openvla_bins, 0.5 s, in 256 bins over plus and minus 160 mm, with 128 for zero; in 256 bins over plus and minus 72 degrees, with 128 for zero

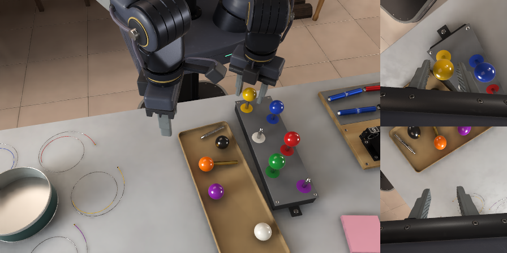R -42 -14 616, 1 60 80, -15 79 -59, 45. L 148 -80 781, 0 60 80, 89 37 -28, 45. Camera 664, 0 -60 -80

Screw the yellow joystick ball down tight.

128 128 128 128 128 128 103 128 128 128 127 124 122 0
